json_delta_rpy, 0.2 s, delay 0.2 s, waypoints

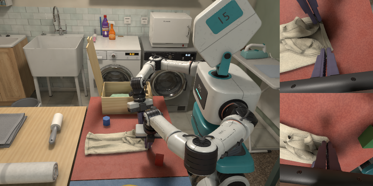R 401 -10 20, -15 33 -93, -92 -39 1, 4. L 381 97 19, 1 -36 -93, -100 -2 -1, 5. Base. Camera 446 893 773, -2 -87 -50, -100 0 3

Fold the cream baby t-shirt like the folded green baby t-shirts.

{"right": {"position": {"x": -4.0, "y": 0.0, "z": 8.0}, "rotation": {"roll": 0.0, "pitch": -0.1, "yaw": -0.3}, "grip": 0.00}, "left": {"position": {"x": -4.0, "y": 0.0, "z": 8.0}, "rotation": {"roll": 0.1, "pitch": 0.8, "yaw": 0.3}, "grip": 0.00}, "base": {"forward": -0.4, "left": 0.0, "turn_left": 0.0}}
